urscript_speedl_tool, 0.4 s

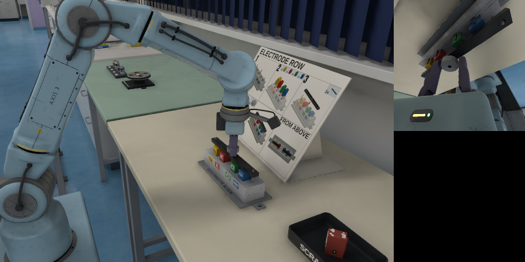R 87 387 712, 0 100 0, -5 0 -100, 35. Base. Camera 484, 0 43 90, 100 1 0

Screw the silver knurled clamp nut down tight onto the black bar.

speedl(in_tool([0.022, -0.002, 0.000, 0.00, 0.00, -1.34]), a=5)
rq_move(117)
set_base([0.000, 0.000, 0.000])
